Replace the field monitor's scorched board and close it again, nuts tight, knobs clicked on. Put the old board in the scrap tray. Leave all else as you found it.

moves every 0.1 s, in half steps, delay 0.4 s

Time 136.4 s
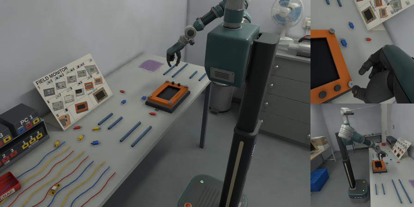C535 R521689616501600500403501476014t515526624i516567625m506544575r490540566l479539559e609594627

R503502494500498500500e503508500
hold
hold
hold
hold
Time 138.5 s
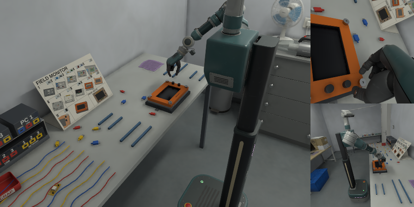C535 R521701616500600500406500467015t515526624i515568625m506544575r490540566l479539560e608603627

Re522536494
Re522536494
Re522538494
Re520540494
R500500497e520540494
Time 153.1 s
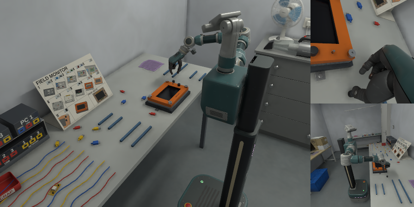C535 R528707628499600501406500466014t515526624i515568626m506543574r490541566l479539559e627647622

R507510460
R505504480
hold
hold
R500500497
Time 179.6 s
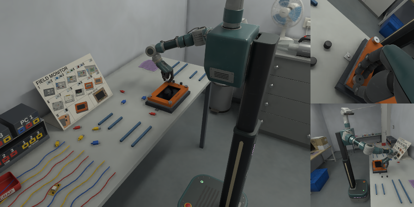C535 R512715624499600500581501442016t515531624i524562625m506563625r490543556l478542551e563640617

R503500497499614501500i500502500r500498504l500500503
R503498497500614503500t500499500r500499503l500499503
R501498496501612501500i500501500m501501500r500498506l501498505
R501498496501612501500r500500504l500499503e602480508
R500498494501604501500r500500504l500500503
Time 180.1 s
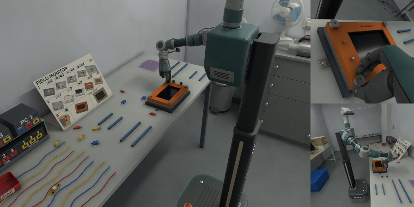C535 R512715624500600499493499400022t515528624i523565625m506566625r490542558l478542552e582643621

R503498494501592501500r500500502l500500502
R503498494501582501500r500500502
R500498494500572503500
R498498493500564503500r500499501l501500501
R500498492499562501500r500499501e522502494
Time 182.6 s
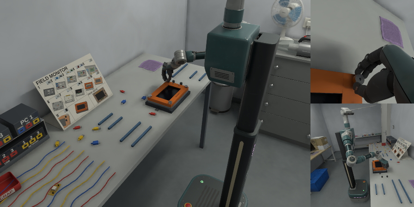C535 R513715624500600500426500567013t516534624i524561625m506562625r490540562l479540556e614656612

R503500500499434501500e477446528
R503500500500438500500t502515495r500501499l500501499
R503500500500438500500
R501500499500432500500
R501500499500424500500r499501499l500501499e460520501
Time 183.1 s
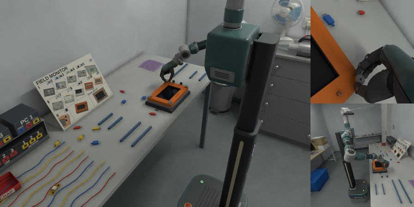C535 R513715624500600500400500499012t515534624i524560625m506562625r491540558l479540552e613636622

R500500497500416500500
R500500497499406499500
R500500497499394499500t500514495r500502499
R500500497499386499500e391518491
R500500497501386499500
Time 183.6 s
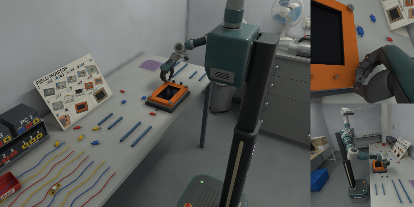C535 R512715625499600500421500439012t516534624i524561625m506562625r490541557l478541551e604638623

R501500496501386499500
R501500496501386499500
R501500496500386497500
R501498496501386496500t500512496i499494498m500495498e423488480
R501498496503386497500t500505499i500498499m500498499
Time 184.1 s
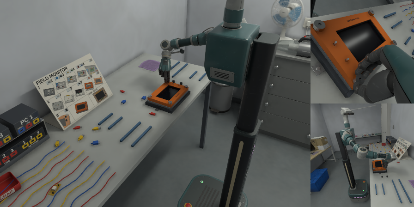C535 R512715624498600499518500402012t516533624i524560625m506562625r490543556l478542551e579643621

R501498496501396499500t500499500i500501500m500501500
R501500496501468499500i500501500m500501500
R501500499501554499500t500499500i500502500m500502500
R501500499500602500500t500498500i500502500m500502500e530510506
R503500497500612500500t500498500i500503500m500503500
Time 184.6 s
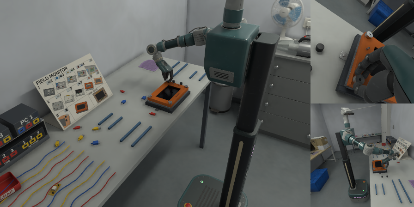C535 R512715624499600499589501454015t516532624i524561625m506562625r490543556l478542551e563640617

R503498497500614500500
R504498496501614501500i500502500r500499502l500499501e586506520
R503498497501614501500t499499500i500502500r500498506l501498505
R501498496500614503500t499498500r500499505l500499504
R501498496500614503500l500499503e608488510
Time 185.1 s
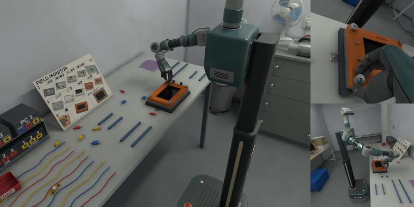C535 R512715624500600499531500405021t516529624i524565625m506566625r490543556l478542551e572643619

R501496496500612503500r500500502l500500502
R501496496500602503500r500500502
R501498496501592501500r500500502l501500502
R498498496501582501500r500500502
R500498494500572503500r500500502l500500502
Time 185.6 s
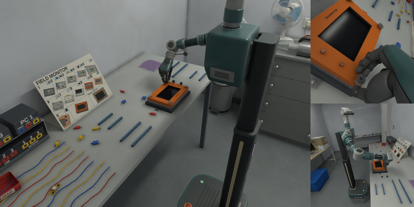C535 R513715625500600500428500431024t515527624i524567625m506566625r490541562l478540556e599640623

R500498494500564503500
R501498493499560501500r500499501e521502495
R498498493500562500500r500499501l501499501e522526485
R498498493500568500500e520550475
R498498496500574500500e516568465
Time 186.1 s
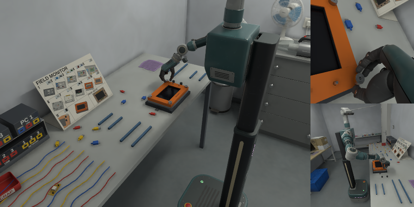C535 R513715625500600500400500492024t515527624i524567625m506566625r490541565l478540559e611635623

R499500499501582501500
R500500500503596500500
R499498499503608500500t500504500i500496500m500495500
R499498499501614499500
R500498497501594499500i500496500m500495500
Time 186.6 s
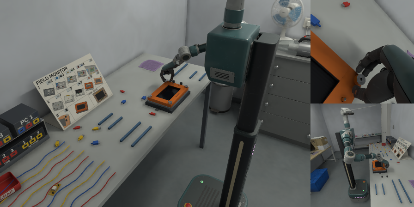C535 R513715624500600500417500555024t515527624i524567625m506566625r490540566l479539560e615648617

R500498497501550499500t500503500i500496500m500501500
R501500496501516499500i500496500
Rt500498500i500495500
R501500496t500504499i499498499m500496499
R500500497499478499500t501509497i498496498m500493498r500500497l500500498
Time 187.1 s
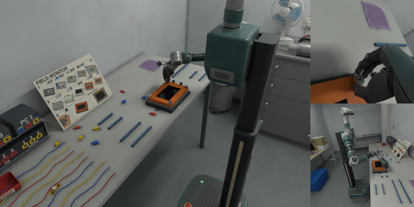C535 R513715624499600500475500597016t515531624i524561625m506564626r490540566l479539560e604666606

R501502496499436499500t501515495i498493497m499491497l501500497e548450534
R503500497500402500500t501510497i499494498m500494498r500500497
R503500497500388500500t501510497m500494498r500500497l501500497
R503500497499394499500t500512497i499493498r500500497
R501500496497408500500t500514496i498492498m500493497r500500497l500500498e514418541
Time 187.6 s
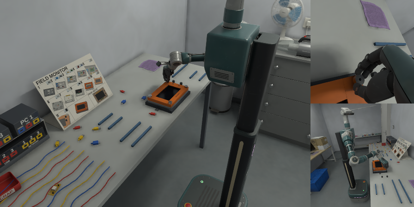C535 R513715624500600500448500585013t516533623i524560625m506562625r490540563l479539557e607662609

R501500496499420501500i498492497m500492496r500500497l500500498e496418540
R503500497499430501500l500501498e484428535
R504500498500438500500t501515495r500501498l500501498e480448525
R503500500500442500500
R503500500500442500500
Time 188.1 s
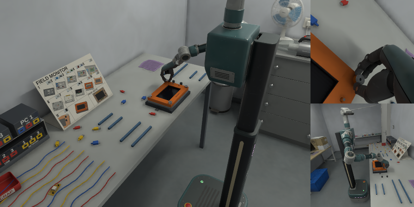C535 R513715624501600500403500522013t515533624i524560625m506562625r491540559l479539554e614641620

R501500499500436500500t501514495m499492497r499501499l500501499
R501500499500426500500
R501500499499418499500e450522500
R500500497499408499500r500501499l500501499
R500500497499396499500
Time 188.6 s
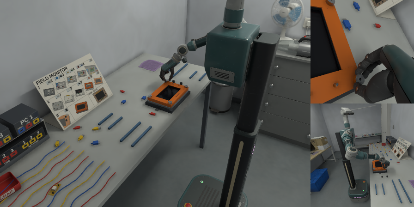C535 R513715625500600501408500461012t515534623i524561625m506562624r490541557l479540552e609635624

R500498497500388500500
R500498497500386500500e389514490
R500500497500386497500
R500498497500386497500
R501498496500384497500
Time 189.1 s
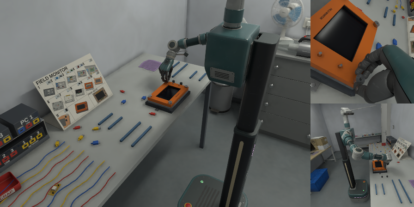C535 R512715625498600500473499404012t515534623i524561625m505562624r490542556l478542551e591641623

R501498496501384499500t499512496i499493498m500493498r500501500e420490480
R501498496503386497500t500506498i500497499m500497499
R500498494503390497500t501500500i500501500m500501500r500499500
R501498496501452499500t500499500i500502500m500501500r500499500
R503498497500540500500t500499500i500502500m500502500
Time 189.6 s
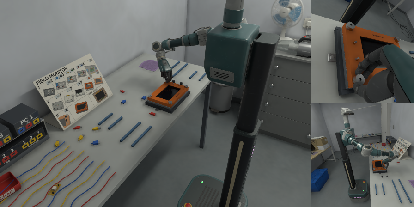C535 R512715624498600498561500421012t515533623i524560625m505561625r490542556l478542551e567641618

R503500497500596500500t499499500i500502500m500503500e524508506
R501500499500612500500t500499500m500502500
R501498499500614500500
R503498497500614500500
R503498497500614500500t500498500i500502500m500501500r500500503l500499503e594502519
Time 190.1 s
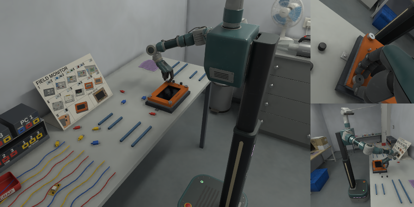C535 R512715624499600499570500429018t515530624i524563625m505564625r490542556l478542551e565640618

R503498497500614500500m501501500r500499503
R501498496500614503500t499498500m501501500r500499507l501498506
R501496496500614503500i500501500l500499504e605480508
R501496496500606503500m500501500l500500503
R501498496501592501500t500499501r500500502l500500502
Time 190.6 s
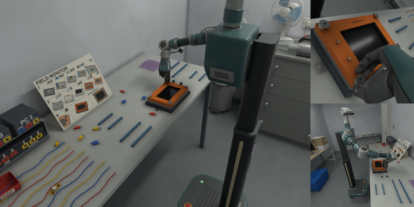C535 R512715625500600500475500403022t515529624i524565625m506566625r490541558l478541553e587641623

R498498496501582501500r500500502
R498498496500572503500
R500498494500564503500r500500501l501500501
R501498493499560501500
R501498493500558500500e519512491
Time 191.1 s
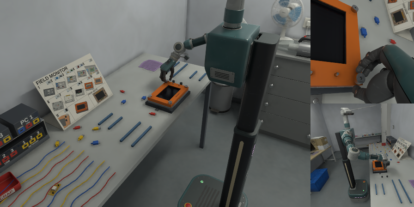C535 R513715625501600501409501460024t515527624i524566625m506567625r490541565l478539558e607635624

R498498493500562500500e521538481
R498498496500568500500e520558472
R499498499501572501500e510566469
R500500500503586500500
R499498499503602500500t500503500m500499501
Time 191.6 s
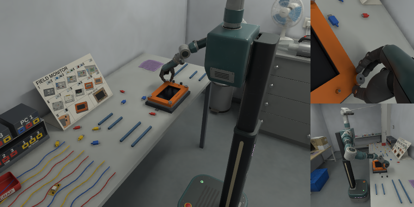C535 R513715624500600500401500515024t515527625i524566625m506567625r490541566l479539559e613637622

R497498497501612501500t500506500i500496501m500496501
R497498497501610501500m500495500
R500498497501576499500t500506500i500495500m500494500e442552471
R500498497501534499500t500501500i500493500m500499500
Ri500493499m500499499
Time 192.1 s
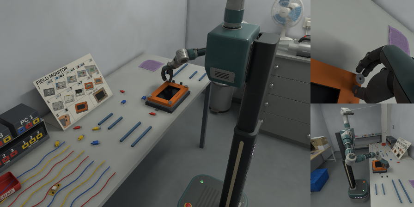C535 R513715624499600500444500583021t515530625i524566625m506566626r490541566l479539559e610656613

Rt501505498i499498499m500496498
R501500496500496497500t501512497i498497498m500494498r500500499l500500499
R500500497500462497500t501517495i498494497m500492497r500500497l500500497
R501500499499418499500t501515496
R504500498500394500500t501516495i499492498m500492497r500500497l501500498
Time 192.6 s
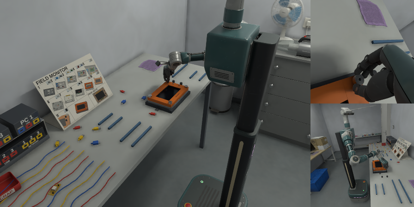C535 R513715624500600500475500597014t515532625i524561626m506563626r490541566l479539559e603663609

R503500497500388500500t501518494m500491497r500500497l501501498
R503500497499400501500t501519494i498490497l501501498e528418537
R501500496499416501500m499490496r500500497l500500498e506420538
R501500496499426501500l500500498e490428534
R503500497499432501500r499501497l500500498
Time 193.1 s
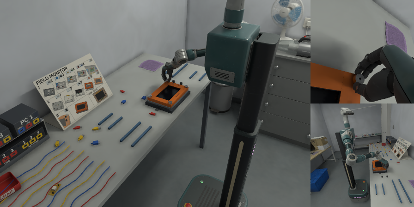C535 R513715624501600501414500551012t515534625i525561626m507562626r490541561l479540555e614649616

R503500500500440500500e481462518
R503500500500442500500l500501498
R501500499500442500500
R501500499500436500500t502518493r500501499l500501499
R501500499499426499500
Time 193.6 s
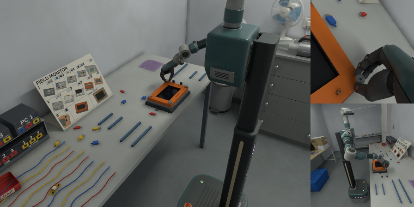C535 R513715624500600500400500496012t514534625i524560626m506562625r490541558l479540552e612633624

R500500497499418499500
R500500497500406500500
R500500497500394500500
R500500497500388500500
R500500497501386499500e388510488
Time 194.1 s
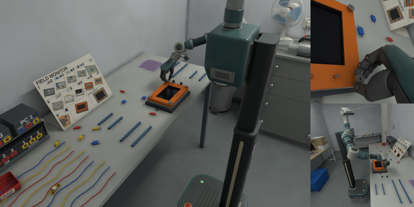C535 R512715625499600500426499432012t515534624i524561626m506562625r490542556l478542551e603637624

R501498496501386499500
R501498496501386499500
R501498496501386499500
R501498496503386497500t500515495i498492497m500493497r500501499e423490480
R501498496503386497500t500506498i499497499m500498499
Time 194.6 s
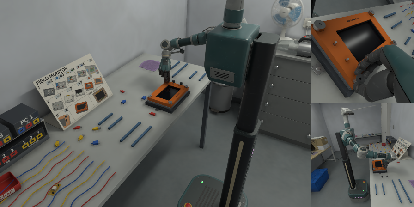C535 R512715625498600499508499400012t515534624i524560626m506562625r490542556l478542551e578641621

R501498496501396499500t501500500i500501500m500501500r500499500
R501498496501470499500t500499500i500502500m500501500r500499501
R503500497501554499500t500499500i500502500m500502500
R503500500500602500500t499499500i500502500m500503500e529510507
R503500500500612500500t500496500i500505500m500505500r500500501l500500501
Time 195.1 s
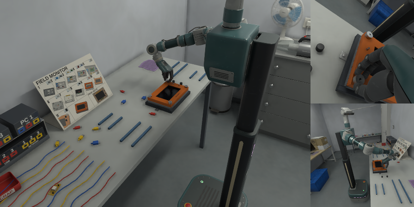C535 R512715624499600499589501454014t515532625i524561626m505562625r490542556l478542551e562639617

R503498497500614500500t500496499m500503500r500500502l500499504
R503498494501614501500m501501500r500499506l500499503e586506520
R503498497501614501500t500499500l501498505
R501498499500614503500r500500503l500500503
R500498497500616503500r500500502l500500503e607486512
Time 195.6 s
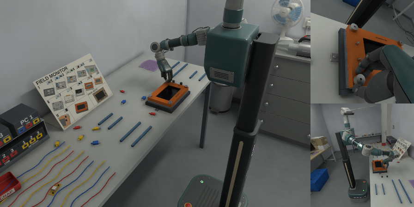C535 R512715624500600499522500402024t515527624i524567626m506567625r490542558l478541553e572642620

R501498496500614503500r500500502l500500502
R501498496500602503500r500500502
R500496497501590501500r500500502
R498498496501582501500l501500501
R500498494500570503500r500499501
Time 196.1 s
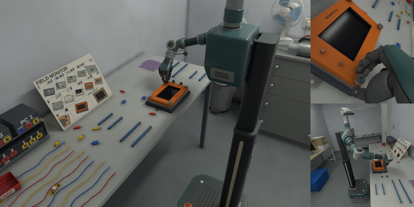C535 R513715625500600500435500424025t515527624i524567626m506567625r490541564l478540558e599639624

R501498493499562501500l500499501
R501498493499558501500
R500498494500560500500e521518489
R500498494500564500500e522542479
R498498496501568501500e519560471
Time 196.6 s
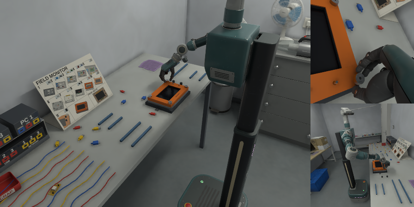C535 R513715625500600500401500484025t515527624i524567626m506567625r490540566l479539559e611633624

R499498499501574501500e509566467
R499500499503590500500
R499498499503604500500t500503500i500497500m500497500
R499498499503612500500t500505500i500494500m500495500
R499498499500606500500t500505500m500495500e431576460
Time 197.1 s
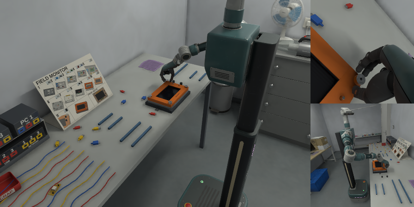C535 R513715624500600500413500550025t515527624i524567626m506567625r490540566l478539560e615644618

R498498496501568499500t500505500i499494500m500495500
R500498497501526499500t500502500i499499500m500499500
Rt501506498i499497499m500496498r500500499l501500499
Rt502512496i499494498m499493497r500500497l501500497
R501500496501492499500t501512496m499493497
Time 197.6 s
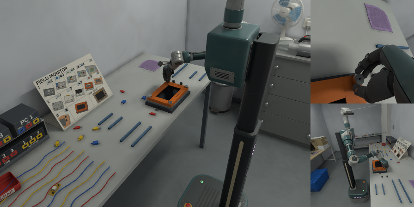C535 R513715624499600500473500596016t515531625i524561626m507563626r490540566l478539560e603663609

R500500497501454499500t501512497i499493498m500492497r500500497l501500497
R501500499499412499500r500500497l501501497
R503500497499392499500r500500497
R503500497499390499500t500514495i499493497r500500497l500500498
R501500496499402501500t500515495i498491497m499492497r500500497l500500498e524418539
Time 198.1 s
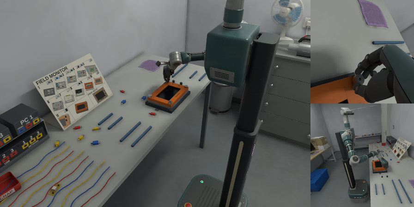C535 R513715624500600501454500589013t515533624i524560626m506562625r490540562l479539556e605661610

R501500496499418501500t500517494m499491496l500500498e503420538
R503500497499428501500r500501498l500501498e488430533
R504500498499434501500
R504500498500440500500l500501499e481470515
R503500500500442500500r499501499l500501499
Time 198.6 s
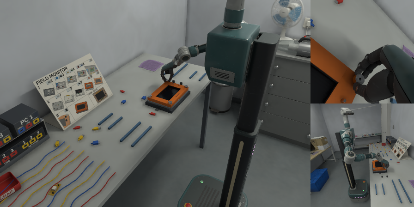C535 R513715624501600501402500522012t515533624i524560625m506562625r491540558l479540553e614640620

R501500499500442500500
R501500499500434500500
R501500499499424499500r500502499l500501500
R500500497499416499500
R500500497500404500500
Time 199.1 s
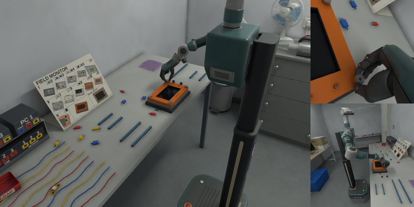C535 R513715625499600500404500473012t515534624i524561626m506561625r490541557l478541551e610633624

R500500497500392500500
R500500497501386499500e392516493
R500500497501386499500
R501498496500386497500
R501498496500386497500
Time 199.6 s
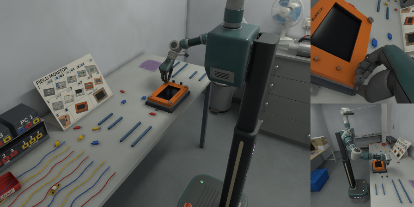C535 R512714625498600499462499408012t515534624i524561626m506561625r490543556l478542551e594641623

R501500496501386499500e410492479
R501498496503386497500t500512497i499493498m500494498
R501498496503386497500t500503499i500498499m500498499
R501498496501406499500t500499500i500501500m500501500
R500500497501486499500i500502500m500502500
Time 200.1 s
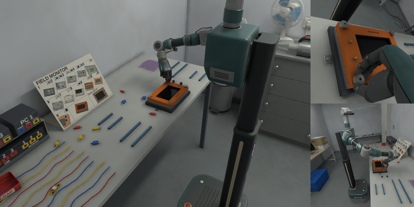C535 R512715624498600499559500419012t515533624i524560625m506561625r490543556l478542551e569641619

R501500499501568499500t500499500i500502500m500502500e511506502
R504500498500606500500t500498500i500502500m500502500
R504498498500612500500t500496500i499504500m500503500
R503498497500614500500
R501498496501614501500i500503500r500499504l501498502e587504518
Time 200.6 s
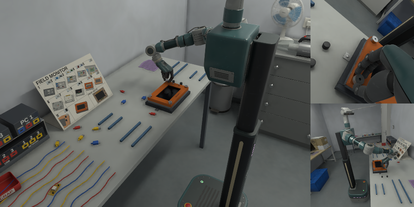C535 R512715624499600499578500437017t515531624i524563626m506563625r490543556l478542551e563640617

R501498496501614501500l500499503
R503498497500614503500r500497504l501498505
R503498497500614503500r500499505l500499504e608484510
R501498496500612503500r500499505
R500496494500602503500r500501503l500500502
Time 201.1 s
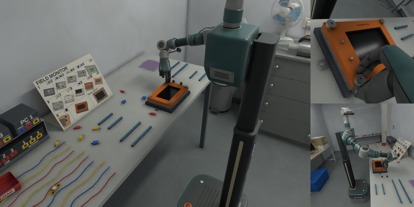C535 R512715624500600500487500401024t515527624i524567626m506566625r490542559l478541553e584642622

R501498496501590501500r500500502
R500498497501580501500r500500502l500500502
R500498494500568503500m501500500
R500498494499560501500
R501498493499558501500l501499501e518504495
